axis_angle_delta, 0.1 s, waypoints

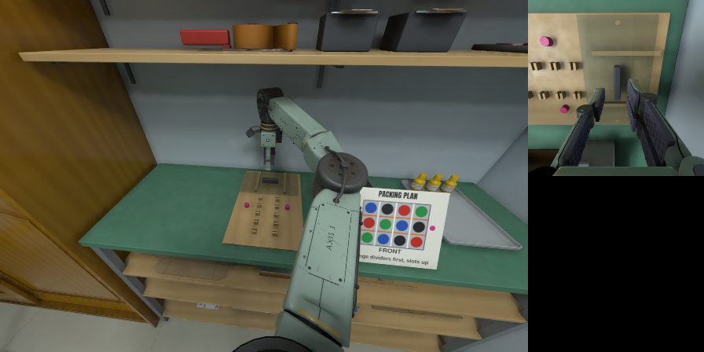R 869 58 123, -1 0 -100, 100 -1 -1, 30. Base. Camera 243 9 526, 80 9 -60, 11 -99 0

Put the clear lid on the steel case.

position: 0.0 0.0 -3.0; rotation: -0.22 -0.73 -0.64 0.1
base: 0.0 0.0 0.0
